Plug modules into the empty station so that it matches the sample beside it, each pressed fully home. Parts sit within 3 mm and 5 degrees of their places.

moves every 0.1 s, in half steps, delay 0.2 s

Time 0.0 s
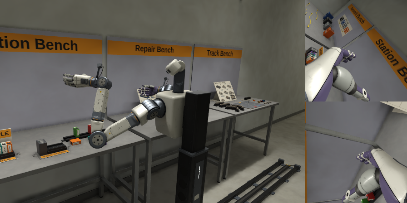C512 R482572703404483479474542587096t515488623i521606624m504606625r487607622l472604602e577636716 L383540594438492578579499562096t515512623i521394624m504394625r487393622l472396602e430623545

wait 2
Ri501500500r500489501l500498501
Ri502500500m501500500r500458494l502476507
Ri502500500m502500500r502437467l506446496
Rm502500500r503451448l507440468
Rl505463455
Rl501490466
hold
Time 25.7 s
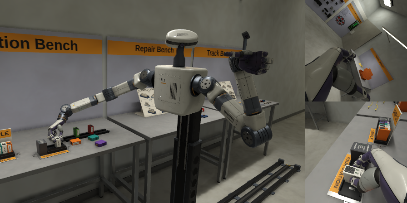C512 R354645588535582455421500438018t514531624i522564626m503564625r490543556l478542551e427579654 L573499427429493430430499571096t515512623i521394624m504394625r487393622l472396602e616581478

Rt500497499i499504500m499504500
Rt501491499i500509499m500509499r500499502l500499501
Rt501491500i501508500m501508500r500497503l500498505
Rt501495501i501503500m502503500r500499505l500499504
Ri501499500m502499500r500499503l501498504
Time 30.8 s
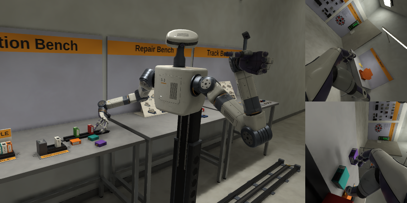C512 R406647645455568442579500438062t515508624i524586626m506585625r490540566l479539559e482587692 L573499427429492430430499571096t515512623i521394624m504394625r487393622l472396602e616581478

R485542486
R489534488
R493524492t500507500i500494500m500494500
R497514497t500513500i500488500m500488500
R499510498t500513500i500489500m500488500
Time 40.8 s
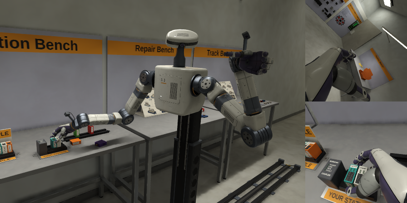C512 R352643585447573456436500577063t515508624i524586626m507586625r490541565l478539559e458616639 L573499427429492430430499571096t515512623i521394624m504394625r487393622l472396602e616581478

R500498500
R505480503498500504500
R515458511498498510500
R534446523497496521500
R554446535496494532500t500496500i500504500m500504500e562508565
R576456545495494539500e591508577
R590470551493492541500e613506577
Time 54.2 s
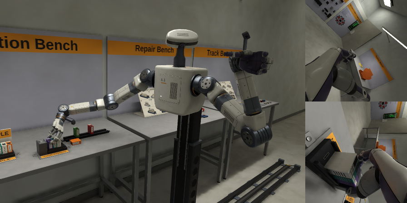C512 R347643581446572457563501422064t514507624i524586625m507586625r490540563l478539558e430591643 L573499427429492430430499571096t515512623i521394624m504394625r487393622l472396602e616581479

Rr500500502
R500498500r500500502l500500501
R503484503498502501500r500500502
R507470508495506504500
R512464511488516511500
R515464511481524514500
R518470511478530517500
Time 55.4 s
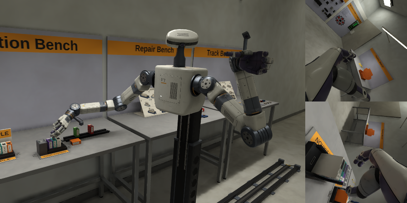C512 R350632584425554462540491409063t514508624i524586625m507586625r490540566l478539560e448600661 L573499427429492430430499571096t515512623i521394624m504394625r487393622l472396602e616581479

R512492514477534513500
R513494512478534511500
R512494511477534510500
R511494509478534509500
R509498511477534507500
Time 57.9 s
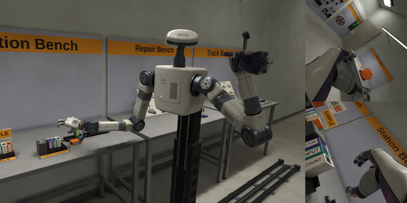C512 R361631602439558554426434486063t514508624i524586625m507586625r490540566l478539560e476625628 L573499427429492430430499571096t515512623i521394624m504394625r487393622l472396602e616581479

R503506513483534483500e470492463
R503508513483534483500e464490468
R503508513481534482500e463488466
R502508514483534480500e466486461
R501510513482532479500e471486448
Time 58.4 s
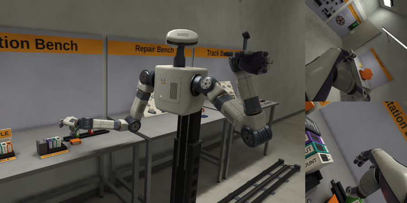C512 R363633605464574557419445519063t514508624i524586625m507586625r490540566l478539560e468623620 L573499427429492430430499571096t515512623i521394624m504394625r487393622l472396602e616581479

R501512513482532479500e476486439
R502512514482532479500e473482442
R503512513483532478500
R502514514485530476500
R501516513485530476500
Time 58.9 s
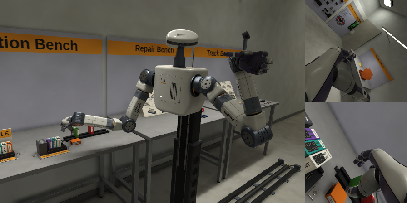C512 R365636608490585551420463546063t514508624i524586625m507586625r490540566l478539560e463620609 L573499427429492430430499571096t515512623i521394624m504394625r487393622l472396602e616581478

R499518514485530476500
R501520513483530475500
R502522511483528475500
R502526509487522479500
R501526507491516484500
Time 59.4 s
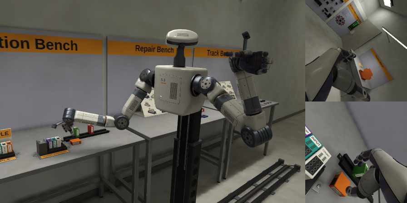C512 R366641611520591537430487570063t514508624i524586625m507586625r490540566l478539560e453613601 L573499427429492430430499571096t515512623i521394624m504394625r487393622l472396602e616581479

R501516504
R501506502
R502502499500500500500
R500500500
hold
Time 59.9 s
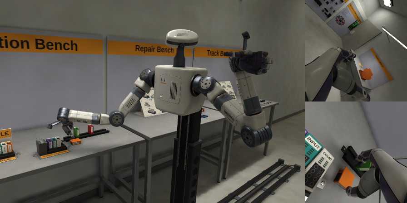C512 R367645612535590528438500578063t514508624i524586625m507586625r490540566l478539560e447608599 L573499427429492430430499571096t515512623i521394624m504394625r487393622l472396602e616581479

R501510502
R504526505
R508542506
R509548508
R510544505
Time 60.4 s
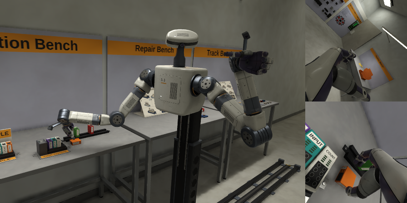C512 R368650613535590528438500578063t514508624i524586625m507586625r490540566l478539560e448609600 L573499427429492430430499571096t515512623i521394624m504394625r487393622l472396602e616581479

R507534505
R503522503t501513500i500487500m500488500
R501512502
R501506502t500512500i500488500m500488500
Rt501507500i500497500m499497499
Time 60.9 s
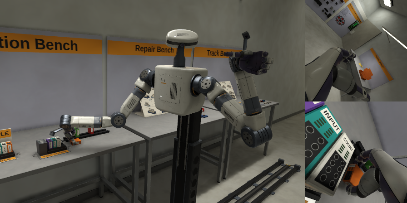C512 R369657614535590528438500578049t515514624i524578625m507578626r490540566l478539560e450610601 L573499427429492430430499571096t515512623i521394624m504394625r487393622l472396602e616581479

Rt502526495i499490498m499490496r500500498l500500498
Rt504542487i498482495m499483493r500500497l501500497
Rt505545484i498479495m499480493r500500497
R500500500t505546484i498476495m499477493r500500497l501501497
R500486500498500504500t505545484r500500497
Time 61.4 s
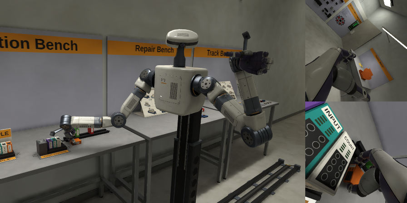C512 R370657614534590528438500578047t514516624i524577625m506578625r490540563l479539557e450611601 L573499427429492430430499571096t515512623i521394624m504394625r487393622l472396602e616581479

R501470502497500508500i498476494r500500497l500500498
R501456502493500519500r500500497l500500498
R506450500487500530500
R507450499482500537500r500501497l500501498
R507454499483500539500
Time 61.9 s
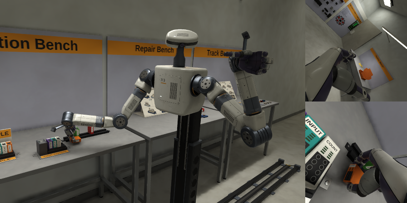C512 R370650614523595523438496578046t514516625i524577625m506577625r490540559l479540554e455614601 L573499427429493430430499571096t515512623i521394624m504394625r487393622l472396602e616581479

R505462496483498539500e546530531
R505466496483498539500r500501499l500501499e540530555
R505470496483496539500e538526570
R505472493482496537500e535522573
R505474493480496538500r499502499e533518580
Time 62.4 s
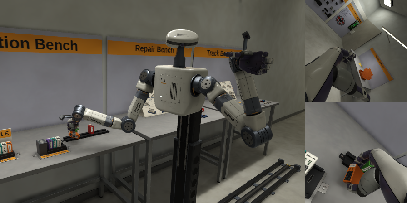C512 R370641612490599509440487579046t514516625i524577625m506577625r490541557l478541552e467621610 L573499427429493430430499571096t515512623i521394624m504394625r487393622l472396602e616581478

R503476492480496538500e532512581
R503478492480494538500e533508574
R504482489479492537500e540508558
R504482489478492535500e537506558
R504484489478492535500e536502553
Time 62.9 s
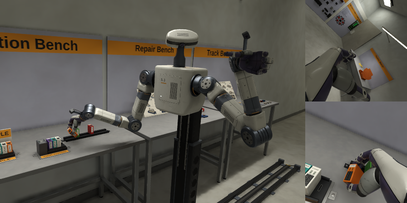C512 R369635609459591492441480578046t514516625i524577625m506577625r490543556l478542551e475625628 L573499427429492430430499571096t515512623i521394624m504394625r487393622l472396602e616581479

R502484487478492535500e541502541
R501488486477490534500e544502528
R498488483475490532500e531496539
R496490480471490531500e523494541
R493496477469488525500
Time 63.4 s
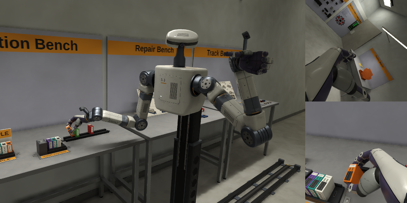C512 R369631606438574474442478578046t514516625i524577625m506577625r490543556l478542551e483625636 L573498427429492430430499571096t515512623i521394624m504394625r487393622l472396602e616581478

R490504474465488520500
R485520471462488512500
R481536466461490505500e501504489
R479548470469494501500e486498499
R480552477477498499500e483498502
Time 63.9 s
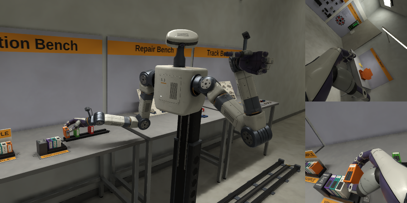C512 R365632597431549448437493577046t514516625i524577625m506577625r490543556l478542551e488625640 L573499427429492430430499571096t515512623i521394624m504394625r487393622l472396602e616581479

R488536489
R495514497496500498500
R500500500
hold
hold
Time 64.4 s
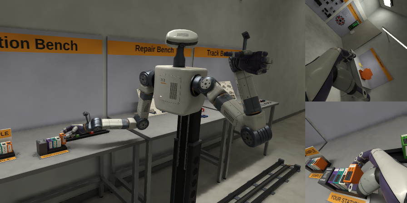C512 R363639594431544442436501577046t514516625i524577625m506577625r490543556l478542551e485625640 L573499427429492430430499571096t515512623i521394624m504394625r487393622l472396602e616581478

R495502494
R489506491501498502500
R492508491
R497512497
R502512499
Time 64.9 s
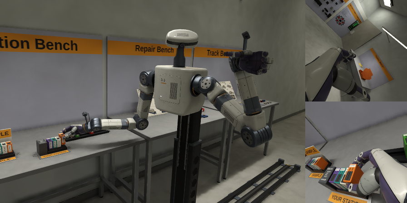C512 R361640593432544442435501576046t514516625i524577625m506577625r490543556l478542551e484625639 L573499427429492430430499571096t515512623i521394624m504394625r487393622l472396602e616581478

R500514500
R500516500
R500518500501500502500
R500522500503498503500e503500500
R500526500505496503500e501498507
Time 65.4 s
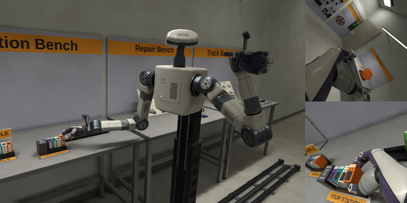C512 R361643593431543442435500576046t516516625i524577625m506577625r490543556l478542551e485625637 L573499427429492430430499571096t515512623i521394624m504394625r487393622l472396602e616581478

R500530500505496503500e498498510
R500532500507498502500e498500507
R500530500504498499500
R499522498t500545483i497475493m500479493
hold
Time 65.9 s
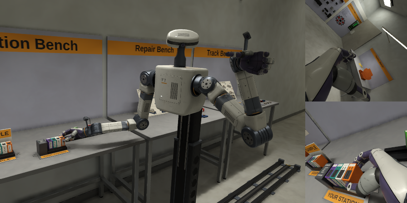C512 R362645593431542442433494574046t520516625i524578625m506577625r490543556l478542551e485625639 L574499427429492430430499571096t515512623i521394624m504394625r487393622l472396602e616581479

hold
Rt498544483
R497512500498502494500
R497498500494506490500
R499492498494506490500t497545483i497475494
R499492498495504494500
hold
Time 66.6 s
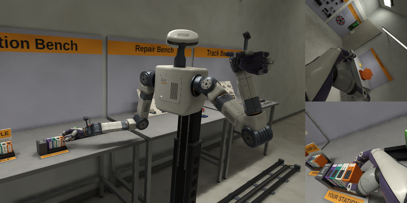C512 R361645593431543442435498576046t517516624i524577625m508577625r490543556l478542551e484625640 L573499427429492430430499571096t515512623i521394624m504394625r487393622l472396602e616581478

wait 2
Rt502535490i498482496m499483495
Rt500512498i499494499m500494499
Rt500499500i500501500m500501500
Rt500497500i500503500m500503500
Rt501496500i500505500m500505500
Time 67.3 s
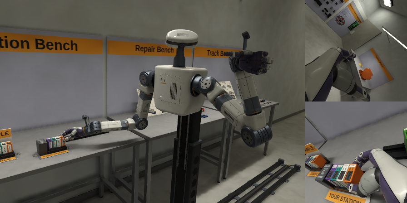C512 R361644593431544442436501577048t514515624i524578625m507578625r490543556l478542551e484625640 L573498427429492430430499571096t515512623i521394624m504394625r487393622l472396602e616581478

Rt501490500i500511500m500511500r500498504l501498502
Rt501493500i500507500m499506500r500499503l500499503
Rt501498500i500502500m499502500r500498507l500498506
Ri500498500m499498500r500500504
Rt500502500r500500504l500500503
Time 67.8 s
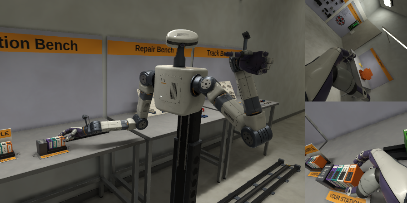C512 R361644593431543442436501576067t514505624i524588625m507587626r490541559l478540554e484625640 L573499427429492430430499571096t515512623i521394624m504394625r487393622l472396602e616581478

Rr500500502l501500502
Rt500501500r500500502
hold
Rr500499501
R503492503r500499501l500500501
R509474508502500499500
R517450517505500496500e497488542
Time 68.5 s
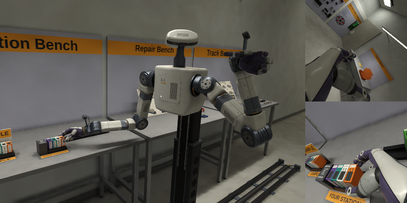C512 R361644593431543442436501576063t515508624i524586625m506586626r490540565l479539559e484625640 L573499427429492430430499571096t515512623i521394624m504394625r487393622l472396602e616581478

R527430524508500491500e490480559
R534418529512500487500t500496500i500504500m500504500e484474567
R538414531514500482500
R539416532515498481500
R543418537515498481500
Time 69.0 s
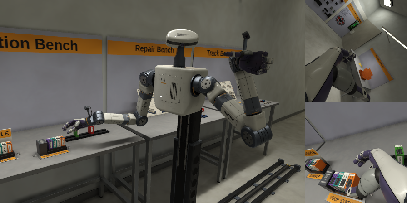C512 R368628599435553446436500577069t515505624i524589625m506589626r490540566l478539560e482620653 L573498427429492430430499571096t515512623i521394624m504394625r487393622l472396602e616581479

R542430535514500485500e484474546
R538444531508500491500
R525462523
R512482514
hold
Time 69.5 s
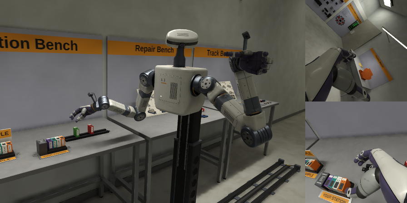C512 R378612607442564450436501576071t515504624i524590625m506590626r490540566l478539560e480615662 L573498427429492430430499571096t515512623i521394624m504394625r487393622l472396602e616581479

R500500500
hold
hold
hold
hold
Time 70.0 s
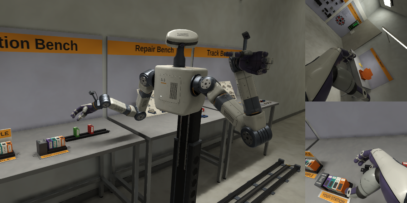C512 R379612607442564450436501576071t515504624i524590625m506590626r490540566l478539560e480615663 L573499427429492430430499571096t515512623i521394624m504394625r487393622l472396602e616581479

hold
hold
hold
hold
hold
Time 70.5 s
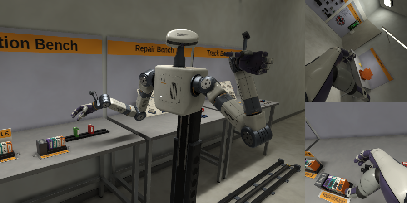C512 R379612607442564450436501576071t515504624i524590625m506590626r490540566l478539560e480615663 L573499427429492430430499571096t515512623i521394624m504394625r487393622l472396602e616581479

done
